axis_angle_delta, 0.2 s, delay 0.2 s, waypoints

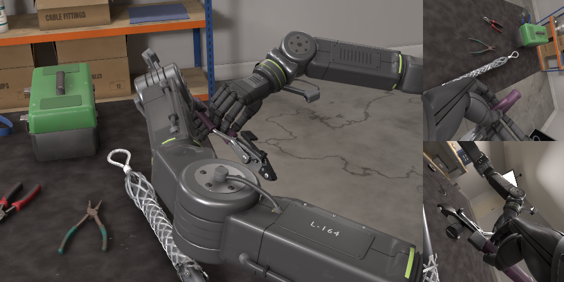R 606 -126 280, 34 46 -82, 0 87 49, 18, tips 12 23 104, 17 54 105, 3 53 104, -10 52 102, -23 51 91. L 646 -98 316, -6 -98 -20, -54 -14 83, 8, tips 13 -29 104, 17 -50 104, 4 -49 106, -10 -50 102, -23 -47 92. Camera -4 800 802, 51 -74 -44, -83 -56 -4

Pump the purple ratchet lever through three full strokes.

right position: 0.0 0.0 0.2; rotation: -0.49 0.50 -0.71 0.7; gripper: 0.3; thumb: 0.3 3.0 -1.3; index: 0.0 -1.5 -0.5; middle: 0.0 -0.6 -0.2; ring: 0.0 -0.4 -0.2; little: 0.0 0.0 0.0
left position: 0.0 0.0 0.0; rotation: -0.73 0.36 -0.57 0.8; gripper: 0.0; thumb: 0.1 -1.9 -0.8; index: 0.0 0.8 -0.3; middle: 0.1 0.9 -0.4; ring: 0.1 0.3 -0.1; little: 0.0 0.2 0.0
